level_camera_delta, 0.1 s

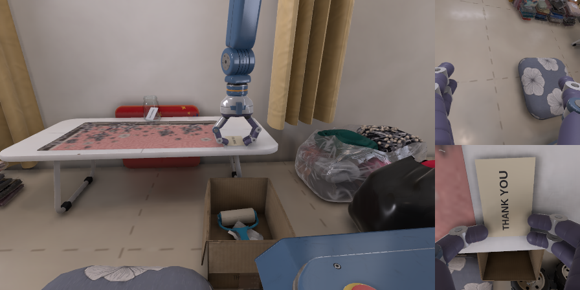R 57 249 656, 1 100 1, 100 -2 8, 44, tips 0 -31 131, 12 30 132, -12 30 132. L -115 86 -190, -69 64 34, 21 -27 94, 126, tips 0 75 145, 12 -74 147, -12 -74 147. Camera 504, 0 36 93, 100 0 0

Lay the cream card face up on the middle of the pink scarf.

R501478500500500500484t500508497i500495499m500495499 L500499500500500500500
